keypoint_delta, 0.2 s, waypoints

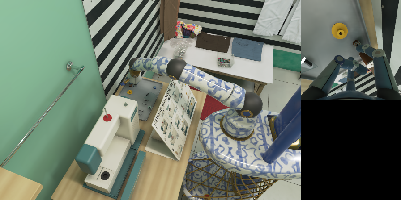R -113 1068 1019, -10 94 31, -16 -32 93, 36, tips 0 28 102, 21 12 147, -21 12 147. Base. Camera 1102, 0 77 64, 100 1 0

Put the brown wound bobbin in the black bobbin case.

R497499502504502493491500500t500500500i500500500m500500500 B500500500
